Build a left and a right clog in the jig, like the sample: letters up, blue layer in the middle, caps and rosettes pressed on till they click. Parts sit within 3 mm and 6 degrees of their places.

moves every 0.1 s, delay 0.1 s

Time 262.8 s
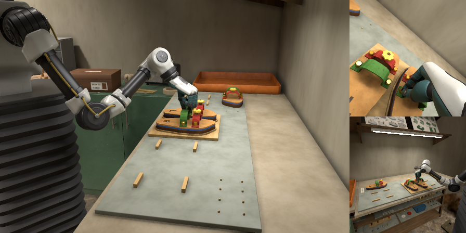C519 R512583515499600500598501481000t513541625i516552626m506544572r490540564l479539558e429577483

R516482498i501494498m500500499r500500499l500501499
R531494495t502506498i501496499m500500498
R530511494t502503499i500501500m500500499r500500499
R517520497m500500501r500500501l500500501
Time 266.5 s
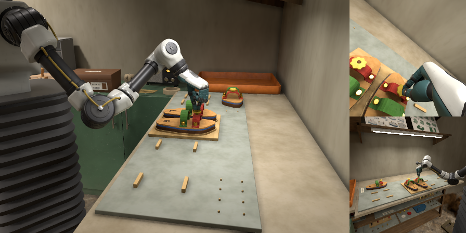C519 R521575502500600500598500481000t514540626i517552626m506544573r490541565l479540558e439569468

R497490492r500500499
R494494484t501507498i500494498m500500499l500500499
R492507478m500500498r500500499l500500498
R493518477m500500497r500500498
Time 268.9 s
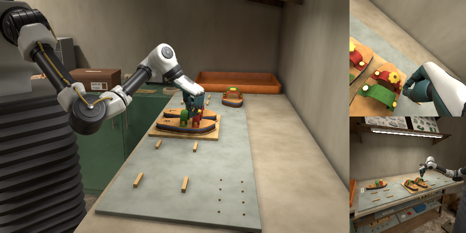C519 R513577494500600500598500481000t513542625i517552626m506544568r490541560l479540555e435564448

R479514504t502505498i500495498m501500500r500501500
R493524502m500500502r500500502l500500501
R499524501t502504498i500498499m500500503l500499502
R500521501t502503499i500501500m500500504r500499503l501499503
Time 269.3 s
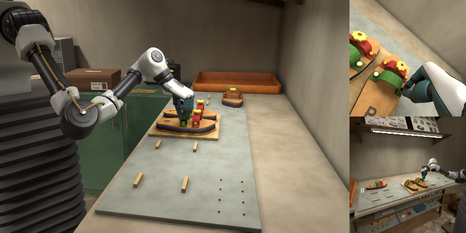C519 R507583495500600500598500481000t513540625i517549625m507544568r490541561l478540555e430567448

R499518501t502509498i501494498m500500503r500499503l501499503
R498519501t503511498i501493498m499500500r499500500l501500500
R499519501m500500497r500501498l500501498
Rr500500497l500500498
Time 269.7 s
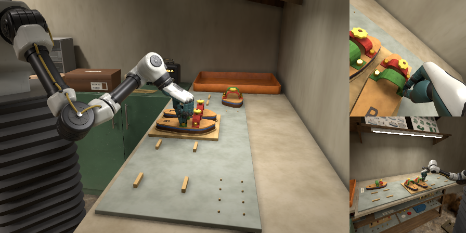C519 R508585495503600500598497481000t512540625i517550625m506544571r490541563l479539557e428569449

Rt504510497m500500497r500500497l500501498
hold
R499517501
R499509501
R499500501
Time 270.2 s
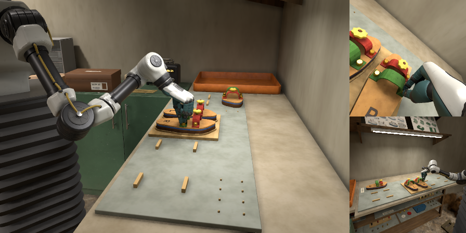C519 R508585495502600500598498481000t512539625i517550625m506544567r490541560l478541554e428569449

R499490501
R499483501
R498483501t503506498i500498499r500501500
Rm500500502r500500501l500499501
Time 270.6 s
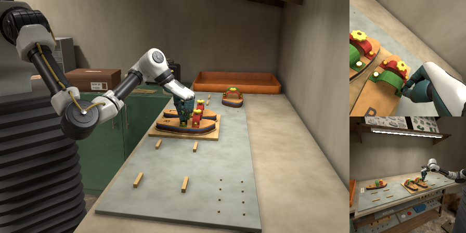C519 R508582495500600500598500481000t513540625i517550625m506544567r490541560l478541554e431567448

Rt503508498i501495499r500500502
Rt503509498i501493498m500500501r500500501
Rm500500499r500500499l501501499
Rt502506499i500496499r500500499l501501499
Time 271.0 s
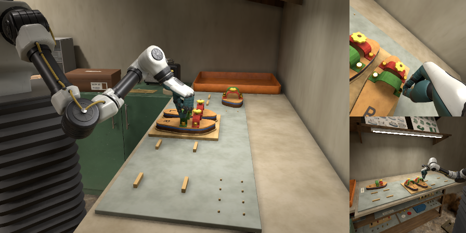C519 R508581495500600500598500481000t513541625i517551625m506544568r490541560l478540555e431567448

Rt502504498i500498499m500500501r500500501l501500501
R500499502m500500503r500500503l500499502
Rt502503499i500499500m500500504l500499503
Rt502503499i500502500m500500503r500499503l500499503
R500499501t502503499m500500503r500499503
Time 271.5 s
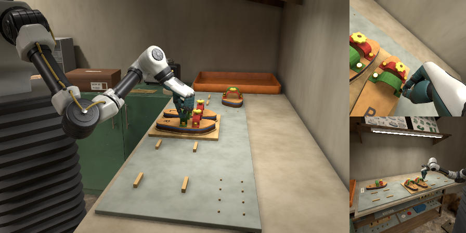C519 R508581495500600500598500481000t513539625i517550625m506544571r490541563l478539557e431567448

Rt502504499i501500500
Rt502503499i500501500
hold
R499496501t502502499i500502500l500500501
R499489500t501494500i499511502
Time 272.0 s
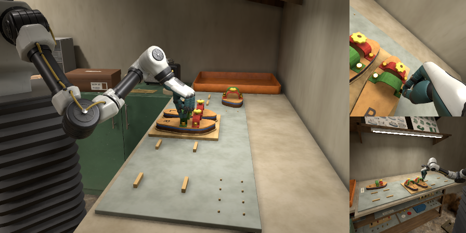C519 R508581495500600500598500481000t513539625i517550625m506544574r490540565l479539559e431567449

R499479502t501479501i498526503
R501469510t501471499i498532501m500500501
R504465520t501476499i499527499
R507471532
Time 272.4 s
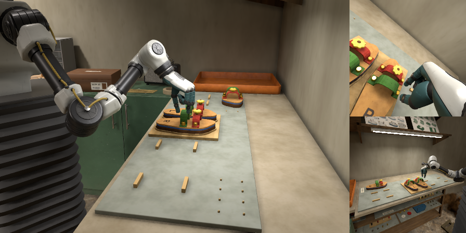C519 R508574496500600500598500481020t514522626i516570629m506543574r490540566l478539560e435566451

R509479540t500496500
R509484545
R509484544t500501500i499500499
R509484542
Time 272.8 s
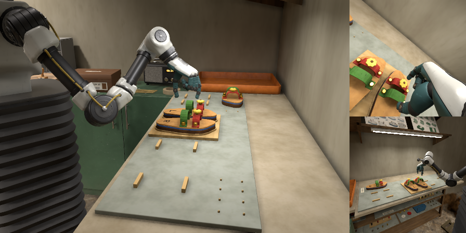C519 R512565510500600500598500481040t515509624i516584626m506543574r490540566l478539560e439570480

R508484539
R506487532
R504491523
R502494512
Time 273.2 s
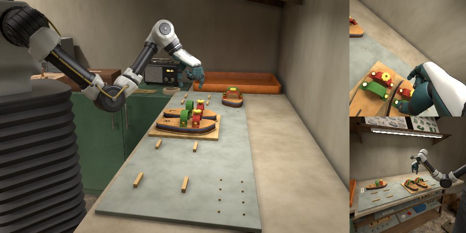C519 R516560525499600500598500481039t515510624i515584625m506543574r490540566l478539560e441566502

hold
hold
R498499500
hold
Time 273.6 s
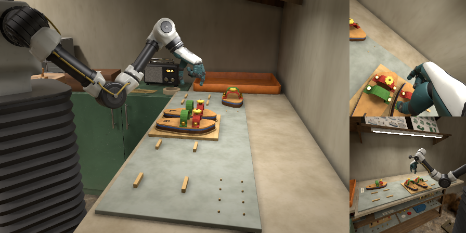C519 R517559528500600500598500481039t515510624i515584625m506543574r490540566l478539560e441564506

hold
R497499500
hold
hold
hold
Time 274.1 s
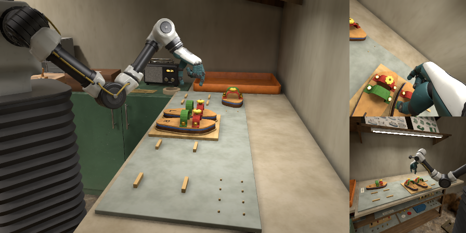C519 R516559528500600500598500481039t515510624i515584625m506543574r490540566l478539560e440565506

hold
hold
hold
hold
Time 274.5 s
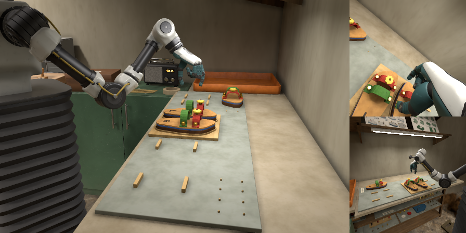C519 R516559528500600500598500481039t515510624i515584625m506543574r490540566l478539560e440565506

hold
hold
hold
hold
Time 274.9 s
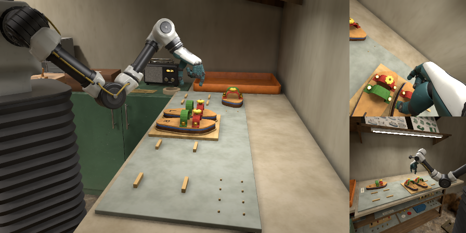C519 R516559528500600500598500481039t515510624i515584625m506543574r490540566l478539560e440565506

done
